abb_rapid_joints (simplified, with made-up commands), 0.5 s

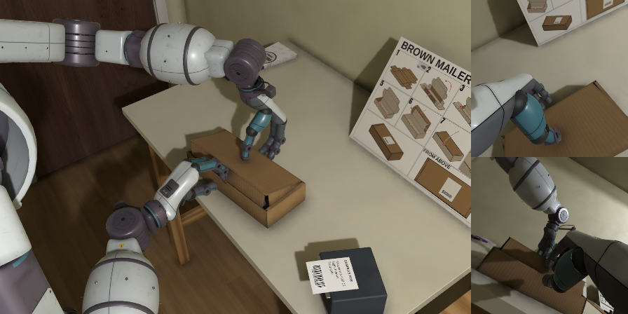R joints 6 30 -51 118 -79 -54 92, 505 -34 879, 83 4 -55, 55 1 83, 20, tips 21 39 153, 30 81 155, 6 78 155. L joints 68 24 -72 89 56 -85 64, 651 -29 876, -49 -11 -87, -87 -2 49, 61, tips 21 -12 154, 30 -100 155, 6 -88 152. Torso joints 549. Base. Camera 49 -804 1762, 42 61 -67, 79 -61 -7
T_ROB_R: MoveAbsJ [6.0,29.9,-51.0,118.2,-79.5,-54.0,91.8], v10, fine, tool0;
T_ROB_R: g_MoveTo 19.9;
T_ROB_R: Set_thumb [21.1,39.1,153.4];
T_ROB_R: Set_index [30.1,81.1,155.2];
T_ROB_R: Set_middle [5.8,77.8,155.0];
T_ROB_L: MoveAbsJ [68.3,24.3,-72.0,88.8,55.6,-84.5,63.7], v10, fine, tool0;
T_ROB_L: g_MoveTo 61.2;
T_ROB_L: Set_thumb [21.3,-12.4,153.8];
T_ROB_L: Set_index [29.6,-100.0,154.7];
T_ROB_L: Set_middle [5.8,-88.0,152.1];
Set_torso [549.4];
Set_base [0.0,0.0,0.0];

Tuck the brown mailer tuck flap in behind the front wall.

T_ROB_R: MoveAbsJ [3.8,36.1,-47.6,125.5,-75.2,-53.9,90.0], v150, fine, tool0;
T_ROB_R: g_MoveTo 17.2;
T_ROB_R: Set_thumb [21.3,39.4,153.1];
T_ROB_R: Set_index [30.1,77.1,155.2];
T_ROB_R: Set_middle [5.7,77.2,154.0];
T_ROB_L: MoveAbsJ [67.1,26.4,-74.7,94.2,46.3,-80.1,68.8], v50, fine, tool0;
T_ROB_L: g_MoveTo 51.9;
T_ROB_L: Set_thumb [21.0,-17.8,152.6];
T_ROB_L: Set_index [29.3,-100.6,154.7];
T_ROB_L: Set_middle [6.1,-100.5,154.1];
Set_torso [548.5];
